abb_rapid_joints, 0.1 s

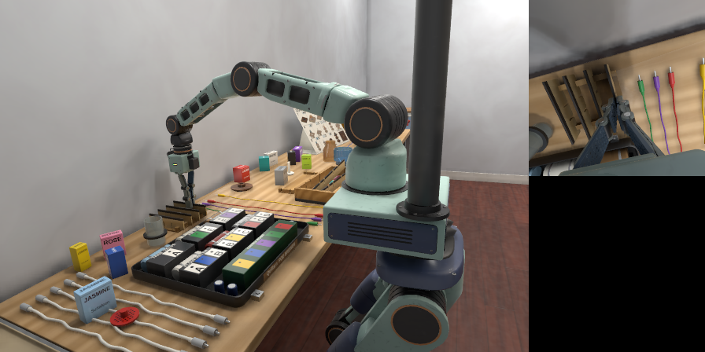R joints 12 68 4 49 -4 63 -8, 693 -124 811, 0 0 -100, -1 -100 0, 3. Torso joints 343. Base. Camera -122 798 1235, 46 -84 -28, -88 -46 -7
MoveAbsJ [12.1,68.0,3.8,49.2,-4.2,62.5,-8.4], vmax, fine, tool0;
g_MoveTo 2.7;
Set_torso [343.2];
Set_base [0.0,0.0,0.0];

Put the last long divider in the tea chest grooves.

MoveAbsJ [12.1,65.5,3.8,49.7,-4.1,64.6,-8.5], vmax, fine, tool0;
g_MoveTo 0.0;
Set_base [0.0,-0.1,0.0];
